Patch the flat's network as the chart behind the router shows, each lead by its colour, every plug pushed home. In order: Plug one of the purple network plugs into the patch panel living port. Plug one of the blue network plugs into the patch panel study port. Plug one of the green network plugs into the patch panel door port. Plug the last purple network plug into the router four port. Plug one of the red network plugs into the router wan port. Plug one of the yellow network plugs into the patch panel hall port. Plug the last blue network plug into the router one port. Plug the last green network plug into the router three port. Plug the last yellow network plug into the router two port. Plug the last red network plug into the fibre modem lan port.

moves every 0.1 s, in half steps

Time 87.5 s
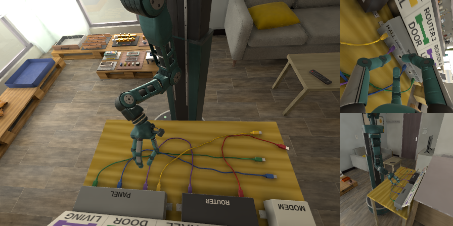C555 R458647294493552415411457482031t500476653i520512652m479512652e488622390

hold
R535500498500488500500 B500500500
R575500493503472500500
R606502490504456501500
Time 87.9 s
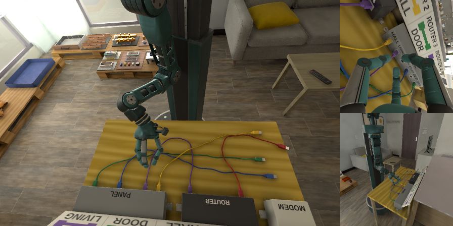C555 R466647294500553415413458474031t500476653i520512652m479512652e488622391

R617502489504446501500
R621502490503440500500
R620504488502438501500
R621506487496438502500
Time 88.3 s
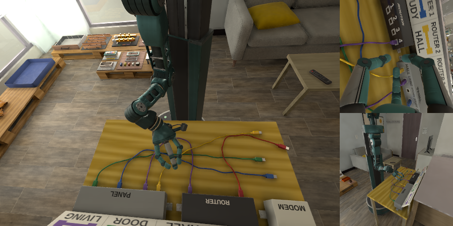C555 R491647291532555423431457441031t500476653i520512652m479512652e481623386

R625508488490438502500
R627508489486438502500
R627510489486438502500
R625510488485438503500
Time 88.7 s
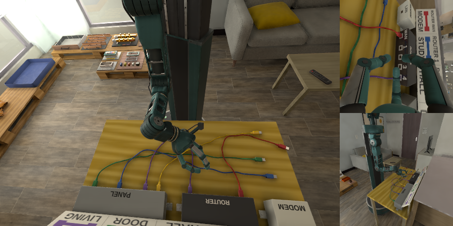C555 R518649289562550439463450421031t500476653i520512652m479512652e478624375

R624512487487440507500
R628514485497446507500
R631516484508456509500
R625518485517466511500
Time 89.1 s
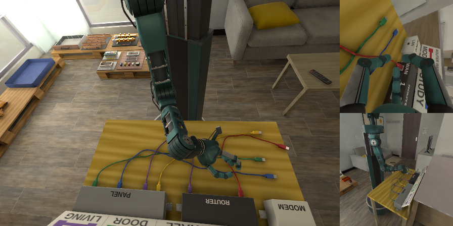C555 R545652287578552465497447415031t500476653i520512652m479512652e484621356

R615520485521472512500
R592522487520480511500
R566520491515484507500
R534514496509492505500
